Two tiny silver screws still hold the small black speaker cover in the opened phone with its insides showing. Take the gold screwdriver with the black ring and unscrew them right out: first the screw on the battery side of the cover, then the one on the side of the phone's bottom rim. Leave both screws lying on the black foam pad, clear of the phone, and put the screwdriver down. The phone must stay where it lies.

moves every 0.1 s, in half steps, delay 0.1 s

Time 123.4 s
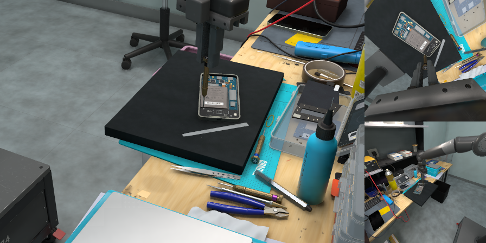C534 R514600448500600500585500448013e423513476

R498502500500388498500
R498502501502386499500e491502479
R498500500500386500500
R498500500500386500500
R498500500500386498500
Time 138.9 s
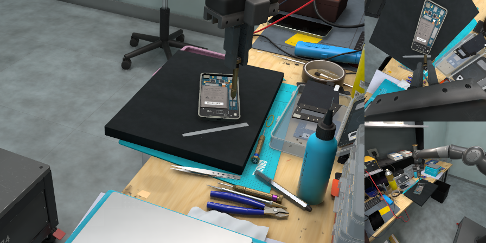C534 R526598443500600500589500546013e430530472

R502498500500614502500
R502500500500614502500
R500500498500612502500
R500500498500612500500
R500498500500612500500
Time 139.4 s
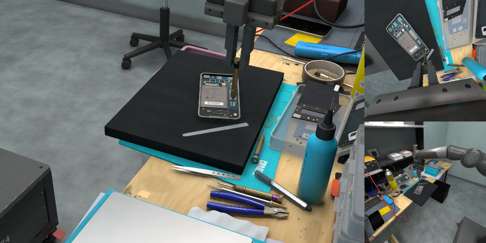C534 R526598443500600500584500446013e432530475

R500498500500614502500
R500500498500614502500
R500500500500612500500
R499500498500612500500
R500498498500614500500
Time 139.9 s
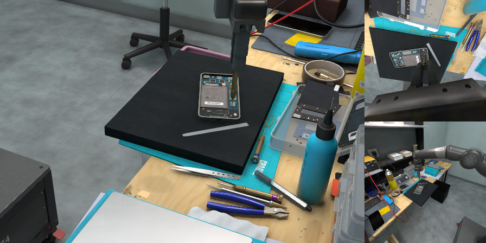C534 R526598443500600500485500401013e433530479

R500500500500614500500
R498500500500612500500
R498500500500612502500
R500498500500614502500
R498498500500614500500
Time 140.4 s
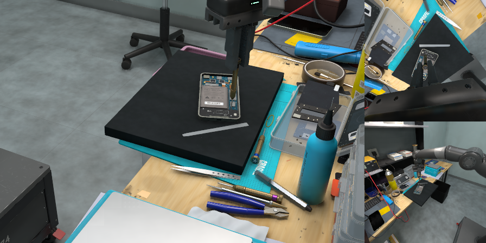C534 R526598443500600500411500454013e434530482

R499500498500612500500
R498500500500612500500
R498500501500614500500
R498498501500614500500
R500500502500612502500
